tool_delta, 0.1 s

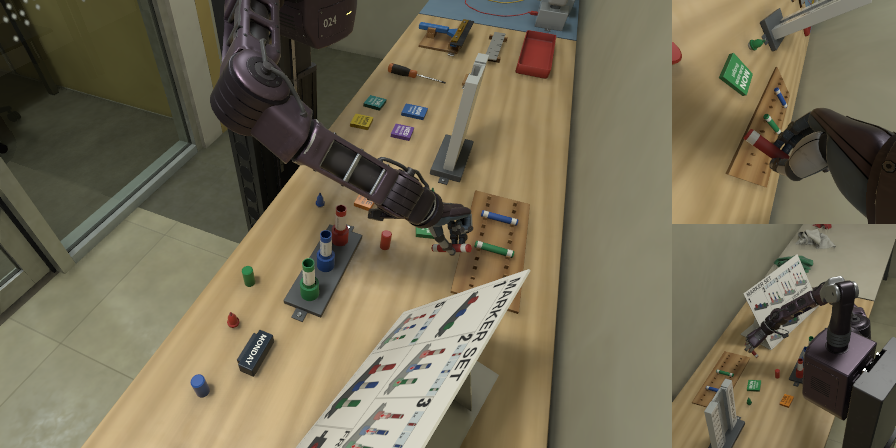R 233 594 509, 43 84 -32, 62 -2 78, 11, tips 13 28 104, 20 51 106, 5 51 105, -9 35 47, -18 35 43. Base. Camera 695, 1 73 69, 100 -2 0

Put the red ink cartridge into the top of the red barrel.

R500500501500500500489t501512496i499494498m500495498r500500500l500500500 B473517447
